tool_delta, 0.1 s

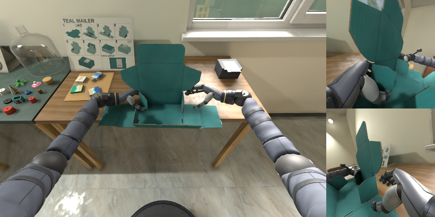R 137 472 471, -84 49 -21, -44 -40 81, 62, tips 15 8 124, 21 86 125, 4 85 125, -13 86 122, -27 88 109. L -80 496 473, 83 50 -26, -48 39 -79, 55, tips 20 -13 124, 21 -83 125, 4 -83 125, -13 -78 121, -28 -79 109. Base. Head 0 49. Camera 1301, 0 75 66, 100 0 0

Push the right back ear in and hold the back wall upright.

R500523528500499500499t500500500m500500501r500500500l500500500 L497503504500500500505t495505500i500502500m500500500r500500500l500500500 B500500500
